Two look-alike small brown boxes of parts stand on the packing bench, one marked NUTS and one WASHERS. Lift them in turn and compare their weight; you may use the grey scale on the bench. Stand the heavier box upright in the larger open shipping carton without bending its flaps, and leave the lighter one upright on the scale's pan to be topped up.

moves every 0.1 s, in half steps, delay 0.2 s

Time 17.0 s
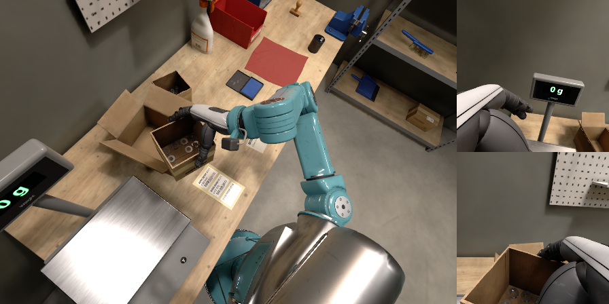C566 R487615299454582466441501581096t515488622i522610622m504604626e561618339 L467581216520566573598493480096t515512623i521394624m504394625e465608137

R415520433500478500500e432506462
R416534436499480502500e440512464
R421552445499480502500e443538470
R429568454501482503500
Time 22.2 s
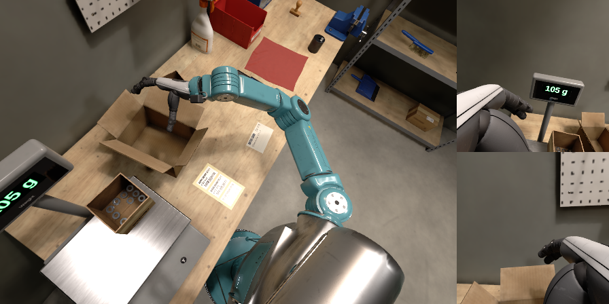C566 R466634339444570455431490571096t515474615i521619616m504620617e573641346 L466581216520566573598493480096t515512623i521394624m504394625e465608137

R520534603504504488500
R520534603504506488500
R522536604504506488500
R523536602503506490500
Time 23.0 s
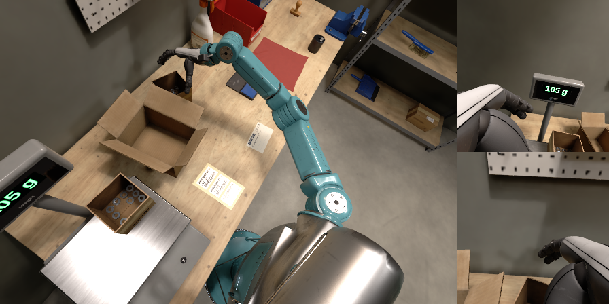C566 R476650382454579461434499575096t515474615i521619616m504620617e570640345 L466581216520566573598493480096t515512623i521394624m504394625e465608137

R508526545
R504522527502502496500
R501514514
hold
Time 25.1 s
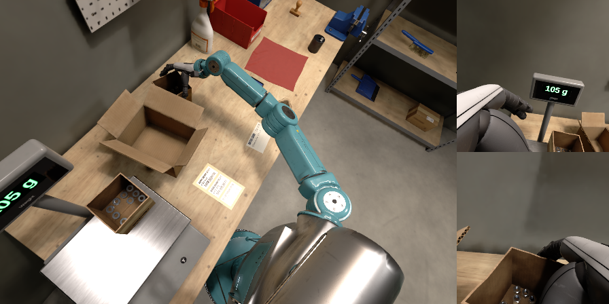C566 R471674387456582463436500577096t515479618i521616618m504616620e565648343 L466581216520566573598493480096t515512623i521394624m504394625e465608137

Rt500505503i501500500m500495503
Rt500499500m500495503
Rt500499499m500495502
Rm500495501
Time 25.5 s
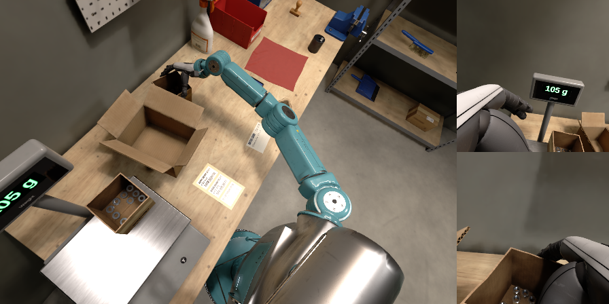C566 R471674387456582463436500577096t515482621i521613620m504610624e565648343 L466581216520566573598493480096t515512623i521394624m504394625e465608137

Rt500503501i499499501m500499500
Rt500508503i499496502m500499500
Rt500513504i499493503m500497501
Rt500513504i500491503m500495501
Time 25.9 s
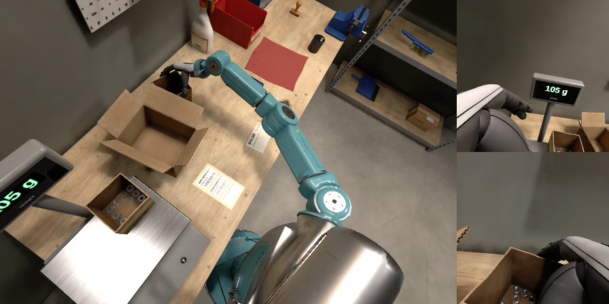C566 R471674387456582463436500577096t515483620i521613621m504607625e565648343 L466581216520566573598493480096t515512623i521394624m504394625e465608137

Rt500511503
Rt500510503i500492503m500494501
R500500500
R501488503
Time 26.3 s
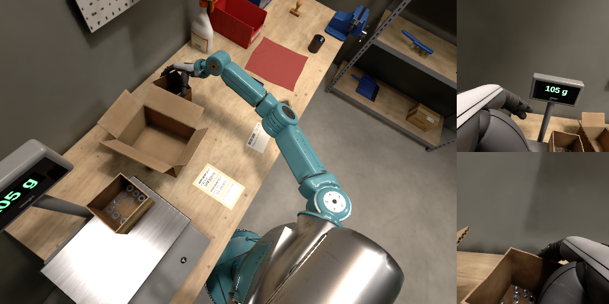C566 R471674387456582463436500577096t515487622i521610622m504606625e565648343 L466581216520566573598493480096t515512623i521394624m504394625e465608137

R503476504
R508460511
R512454520
R516458526
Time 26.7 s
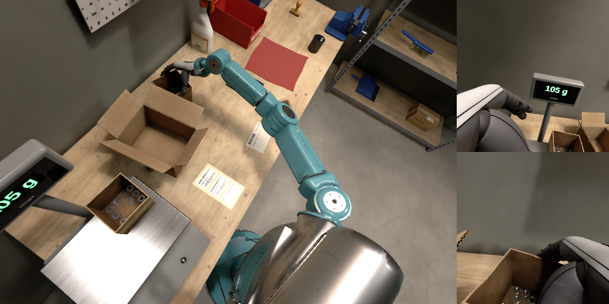C566 R471671387456582463436500577096t515487622i522611622m504606625e564646343 L466581216520566573598493480096t515512623i521394624m504394625e465608137

R516466526
R511480517
hold
R500498500500502500500
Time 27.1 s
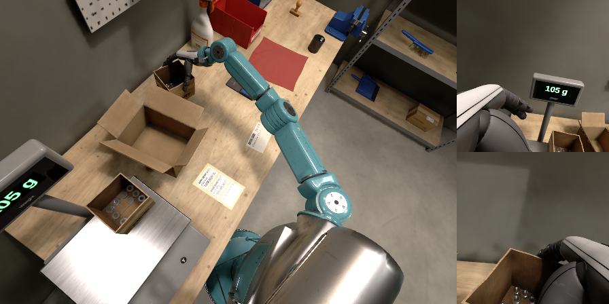C566 R474663393456582463436500577096t515487622i522610622m504606625e561640342 L466581216520566573598493480096t515512623i521394624m504394625e465608137

R500498500
hold
hold
R508478497500498500500
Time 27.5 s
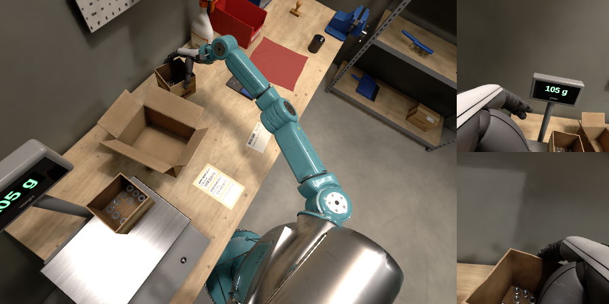C566 R474663393456582463436500577096t515487622i522610622m504606625e562640343 L466581216520566573598493480096t515512623i521394624m504394625e465608137

R518456496500496500500
R529432493502494501500
R533422488500492500500
R536410483500492500500
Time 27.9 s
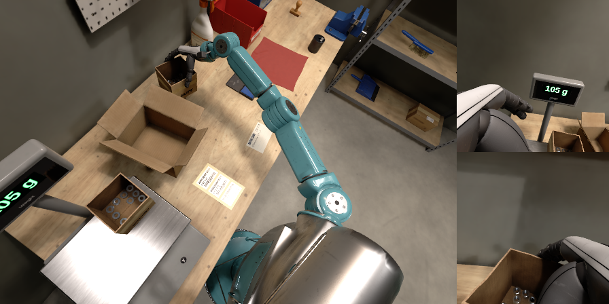C566 R477657392457582463435500576096t515487622i522610622m504606625e564638344 L466581216520566573598493480096t515512623i521394624m504394625e465608137

R536402474500490500500
R535400464500490500500e524456501
R530404452500488500500
R522414437500488500500
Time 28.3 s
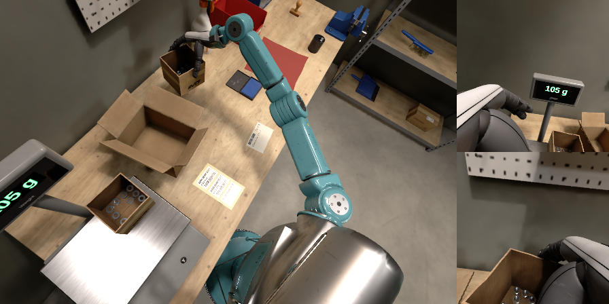C566 R484638388459582460430500572096t515487622i522610622m504606625e568629344 L466581216520566573598493480096t515512623i521394624m504394625e465608137

R513424423500488500500t501510502i498492502
R504436412498490499500
R496446405498490499500
R488458399500490500500t500507502m501492501
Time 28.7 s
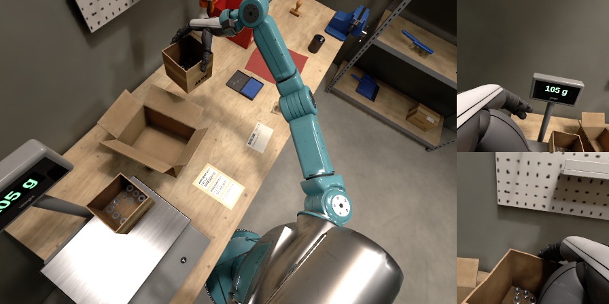C566 R488621374462582457425500566096t515489623i521610622m504606625e572625345 L466581216520566573598493480096t515512623i521394624m504394625e465608137

R484464397499490502500
R481470395497490501500e493490496
R478474396498492499500e488484493
R476476395500492500500
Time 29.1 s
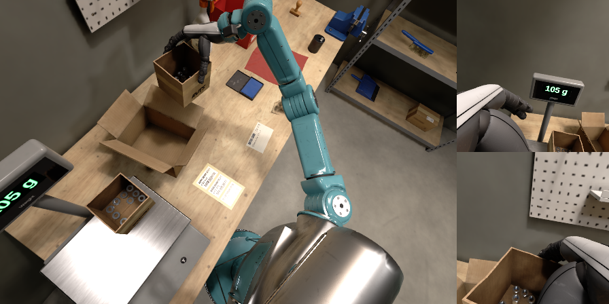C566 R486612352465582455421500561096t515488623i520610621m504606626e572624344 L466581216520566573598493480096t515512623i521394624m504394625e465608137

R474480394500492500500
R472480395499492502500
R472480395500492500500
R469482396498492499500t499508502i501493503m500493501
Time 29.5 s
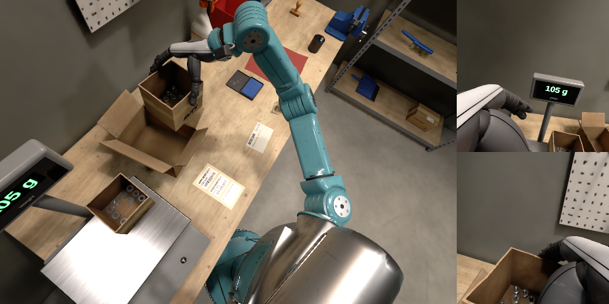C566 R481608330468582453417500556096t515488622i520609621m504606626e566621342 L466581216520566573598493480096t515512623i521394624m504394625e465608137

R467484395498494499500
R466484396499494502500e457474470
R466484396499494502500e456474468
R466486396500494500500e451474461
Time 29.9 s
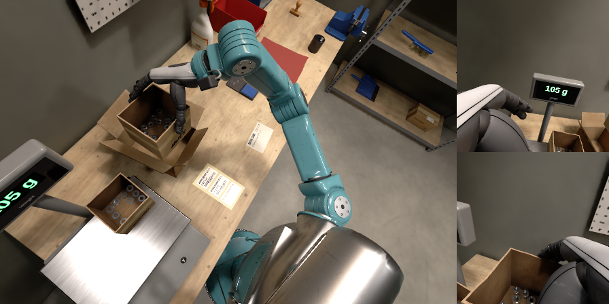C566 R474604308470582451415501552096t515488622i521610622m504606626e556616337 L466581216520566573598493480096t515512623i521394624m504394625e465608137

R465488396500494500500e449472455
R461490398500494500500
R461490398499494502500
R462494396499492502500
